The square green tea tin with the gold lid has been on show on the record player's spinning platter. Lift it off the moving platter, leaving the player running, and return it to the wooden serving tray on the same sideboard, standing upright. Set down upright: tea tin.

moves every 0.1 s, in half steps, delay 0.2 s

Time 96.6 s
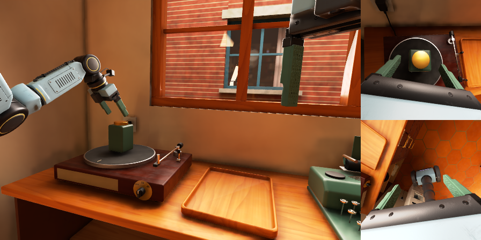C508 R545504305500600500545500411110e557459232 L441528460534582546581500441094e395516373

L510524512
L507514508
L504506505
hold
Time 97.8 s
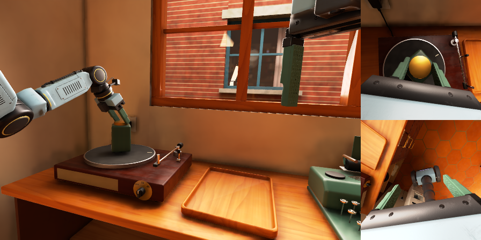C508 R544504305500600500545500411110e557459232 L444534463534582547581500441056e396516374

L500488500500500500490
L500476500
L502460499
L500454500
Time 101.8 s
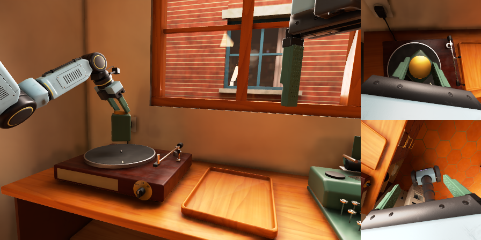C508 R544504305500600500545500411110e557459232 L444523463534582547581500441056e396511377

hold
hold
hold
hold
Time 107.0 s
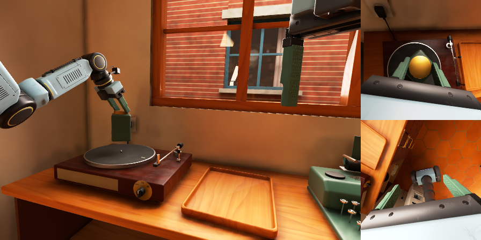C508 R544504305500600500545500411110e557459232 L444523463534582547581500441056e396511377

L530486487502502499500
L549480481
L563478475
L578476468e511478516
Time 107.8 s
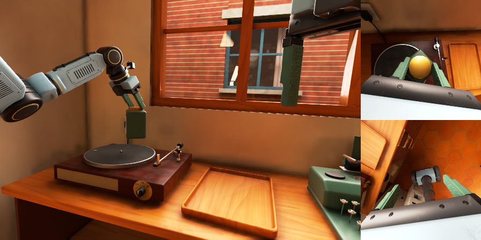C508 R544504305500600500545500411110e557459232 L466517455534581547581501441056e401505382

L597492462
L597496462
L597500462
L601504459
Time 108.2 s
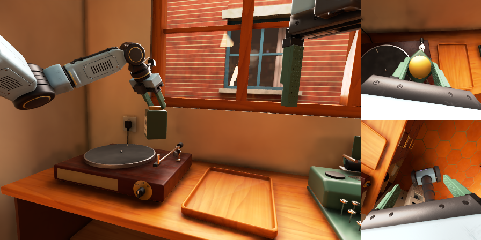C508 R544504305500600500545500411110e557459232 L487516446534581547581501441056e410500387

L601506459
L599508460
L597512461
L595516461
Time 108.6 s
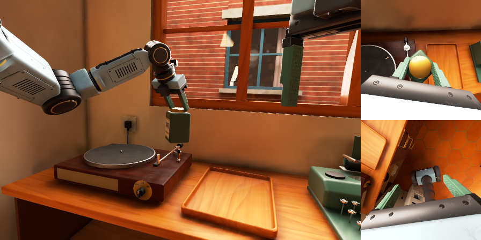C508 R545504305500600500545500411110e557459232 L508517438534581547580500441056e429506387

L597522461
L593530462500500500500
L589536463
L584548467
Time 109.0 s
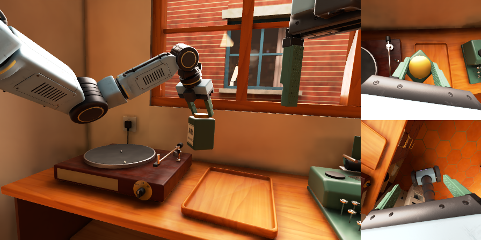C508 R545504305500600500545500411110e557459232 L529522429534581547580500441056e448509383

L574560469
L558572476
L539580484
L520580490
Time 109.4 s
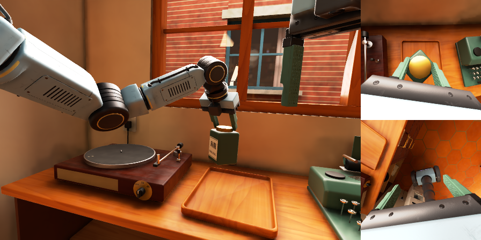C508 R545504305500600500545500411110e557459232 L546533422535581547581500441056e460513377

L509572495
L501560498
L499546498
L498534501
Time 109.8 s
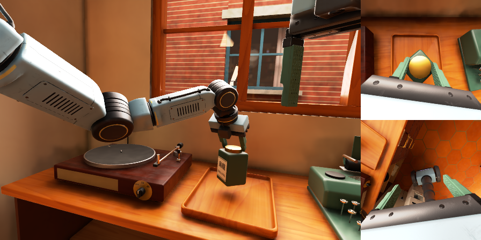C508 R545504305500600500545500411110e557459232 L551550421535581547580500441056e462518373

L500520500
L500512500
L498506499
L498502499
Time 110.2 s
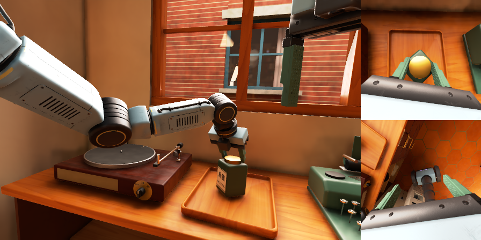C508 R545504305500600500545500411110e557459232 L551557420535581547580500440056e461520371

hold
hold
hold
hold
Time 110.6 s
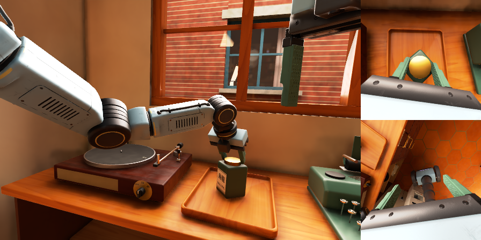C508 R544504305500600500545500411110e557459232 L551557420535581547580500441056e461520371

hold
L500502500
L500506500
L500508500
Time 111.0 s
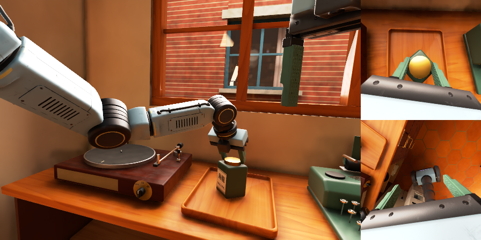C508 R544504305500600500545500411110e557459232 L551557420535581547580500441056e461520371

L500500500
hold
hold
hold
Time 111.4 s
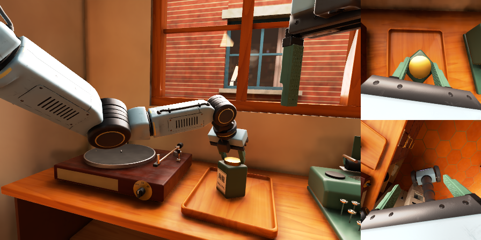C508 R544504305500600500545500411110e557459232 L551557420535581547580500441056e461520371

hold
hold
L500500500501500502521
hold
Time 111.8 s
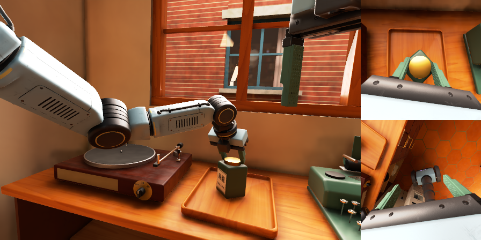C508 R544504305500600500545500411110e557459232 L551557420535581547580500441056e461520371

hold
hold
L500498500500500500522
L499486498
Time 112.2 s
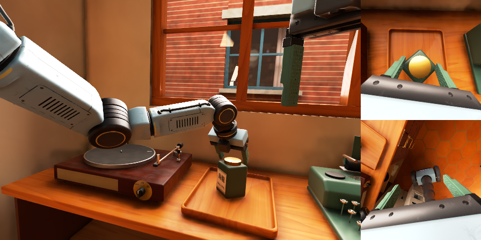C508 R544504305500600500545500411110e557459232 L551557420534581547580500441077e461520371

L496468495500500500519
L493450492
L490436486
L486430481
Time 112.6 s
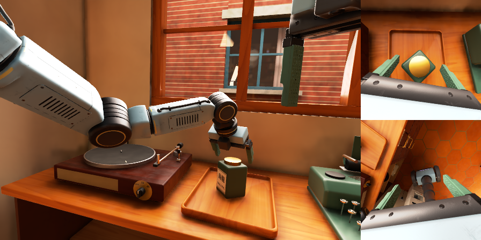C508 R545504305500600500545500411110e557459232 L550551419535581547580500441110e461519373

L483430478
L486446481
L489464484
L493484492
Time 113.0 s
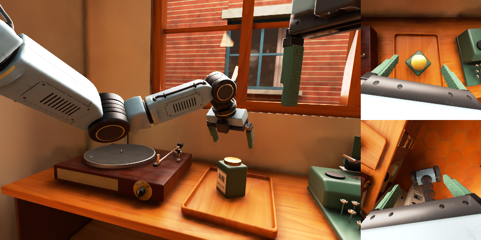C508 R544504305500600500545500411110e557459232 L547538416535581547580500441110e459517375

L498496499
hold
hold
hold
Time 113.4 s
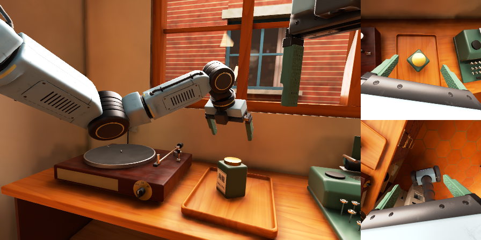C508 R544504305500600500545500411110e557459232 L546535414534581547580500441110e459516376

hold
hold
hold
hold
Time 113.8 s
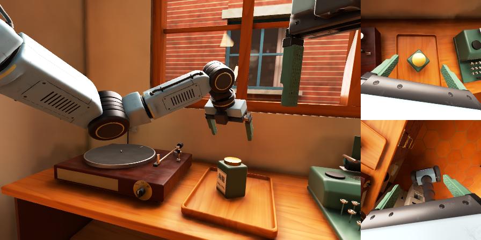C508 R544504305500600500545500411110e557459232 L546535414534581547581500441110e459516376

hold
hold
hold
hold
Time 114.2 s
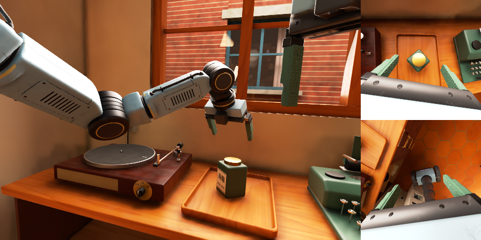C508 R544504305500600500545500411110e557459232 L546535414534581547580500441110e459516376

hold
hold
hold
hold
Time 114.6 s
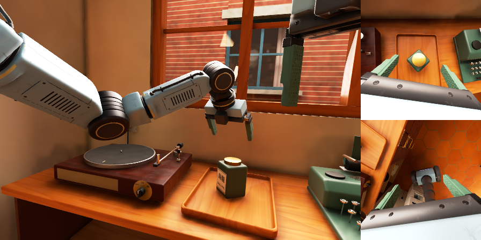C508 R544504305500600500545500411110e557459232 L546535414534581547580500441110e459516376

hold
hold
hold
hold
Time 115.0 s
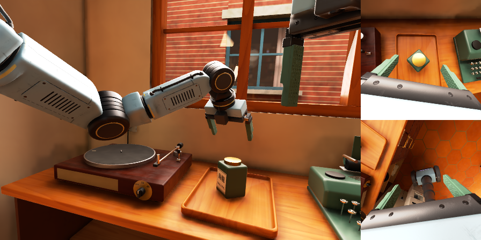C508 R544504305500600500545500411110e557459232 L546535414534581547580500441110e459516376

hold
hold
hold
hold
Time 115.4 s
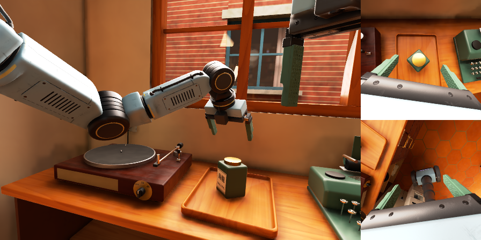C508 R544504305500600500545500411110e557459232 L546535414534581547580500441110e459516376

hold
hold
hold
hold
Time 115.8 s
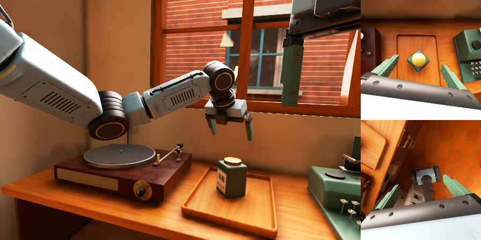C508 R544504305500600500545500411110e557459232 L546535414534581547580500441110e459516376

hold
hold
hold
hold
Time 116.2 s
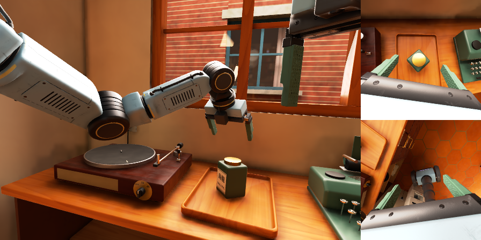C508 R544504305500600500545500411110e557459232 L546535414534581547580500441110e459516376

hold
hold
hold
hold
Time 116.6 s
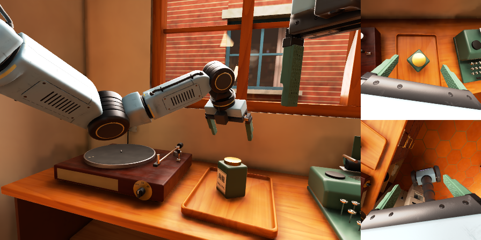C508 R544504305500600500545500411110e557459232 L546535414534581547580500441110e459516376

hold
hold
hold
hold
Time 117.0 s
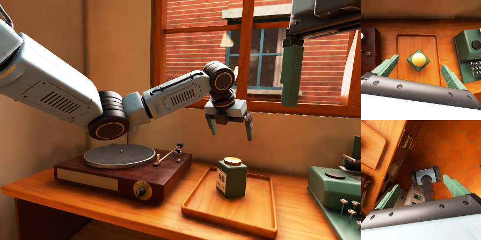C508 R544504305500600500545500411110e557459232 L546535414534581547580500441110e459516376

hold
hold
hold
hold
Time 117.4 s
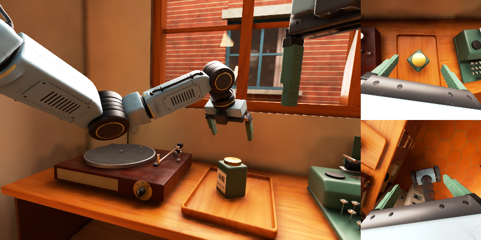C508 R544504305500600500545500411110e557459232 L546535414534581547580500441110e459516376

hold
hold
hold
hold
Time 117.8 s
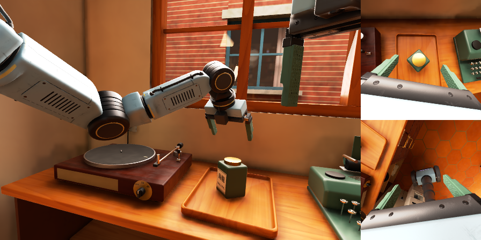C508 R544504305500600500545500411110e557459232 L546535414534581547580500441110e459516376

hold
hold
hold
hold
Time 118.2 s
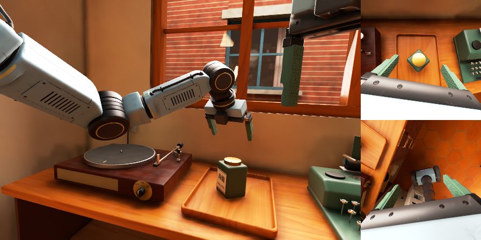C508 R544504305500600500545500411110e557459232 L546535414534581547580500441110e459516376

hold
hold
hold
hold
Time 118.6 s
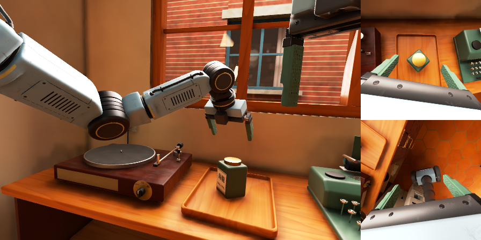C508 R544504305500600500545500411110e557459232 L546535414534581547580500441110e459516376

hold
hold
hold
hold
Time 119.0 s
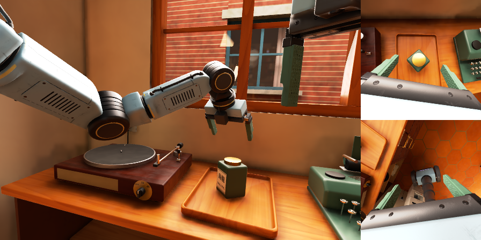C508 R544504305500600500545500411110e557459232 L546535414534581547580500441110e459516376

hold
hold
hold
hold
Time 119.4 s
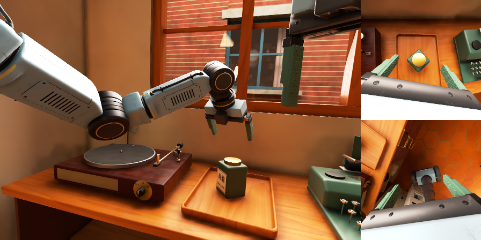C508 R544504305500600500545500411110e557459232 L546535414534581547580500441110e459516376

done
